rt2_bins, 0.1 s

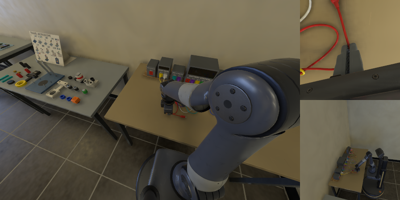R 362 162 33, 2 -16 -99, -99 -13 0, 3. Base. Camera 12 177 593, 58 19 -79, 31 -95 0

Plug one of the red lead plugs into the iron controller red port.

0 123 136 129 128 128 121 255 128 128 128
